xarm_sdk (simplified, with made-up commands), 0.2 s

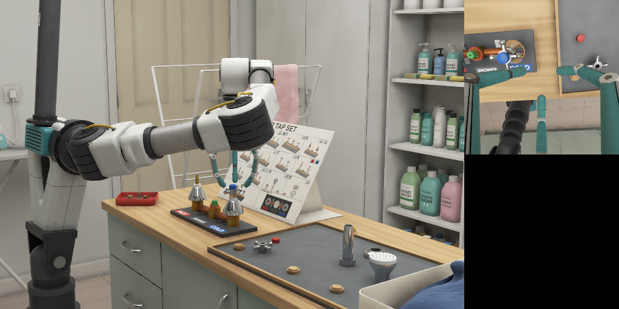R 439 -231 1039, 1 1 -100, -60 -80 -1, 56, tips 0 -34 199, 30 17 199, -30 17 200. Base. Camera -575 -1607 1430, 58 79 -18, 81 -59 -1
arm.set_servo_cartesian([439.0, -230.8, 1039.5, -179.5, 0.0, -36.9])
arm.set_gripper_position(271)
arm.move_thumb(0.0, -34.4, 199.2)
arm.move_index(29.6, 17.2, 199.3)
arm.move_middle(-29.6, 17.0, 199.6)
base.move(0.0, 0.0, 0.0)

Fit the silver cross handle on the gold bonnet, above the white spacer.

arm.set_servo_cartesian([420.5, -316.4, 999.2, -180.0, 0.0, -41.9])
arm.move_thumb(0.0, -33.9, 199.1)
arm.move_index(28.9, 16.8, 199.2)
arm.move_middle(-29.7, 17.1, 199.6)
